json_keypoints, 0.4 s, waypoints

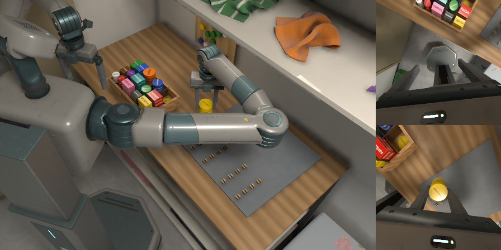R 430 -412 183, 0 0 -100, 20 -98 0, 56. L 284 10 339, 0 0 -100, 0 -100 0, 128. Base. Camera -443 -583 1177, 60 17 -79, 28 -96 0
{"right": {"points": [430.1, -411.7, 302.5, 422.4, -374.1, 182.6, 437.7, -449.0, 182.5]}, "left": {"points": [284.3, 10.1, 459.0, 284.1, -63.6, 338.8, 284.1, 84.4, 339.2]}, "base": [0.0, 0.0, 0.000]}

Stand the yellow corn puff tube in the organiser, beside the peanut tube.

{"right": {"points": [506.7, -266.6, 324.4, 499.5, -230.3, 204.5, 513.5, -302.5, 204.3]}, "left": {"points": [284.4, 10.3, 458.8, 284.2, -63.4, 338.6, 284.2, 84.6, 339.0]}}
